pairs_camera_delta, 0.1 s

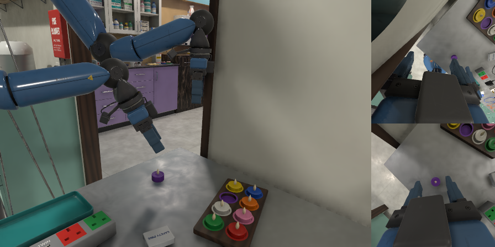R -83 54 685, 44 81 39, 22 33 -92, 62. L 39 -90 784, -4 95 32, -12 32 -94, 94. Camera 1197, 4 -95 -32

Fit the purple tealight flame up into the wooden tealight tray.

R: position x=-1 y=+1 z=+3 rotation rx=+0.2 ry=-0.6 rz=-1.4 | L: position x=+0 y=+0 z=+0
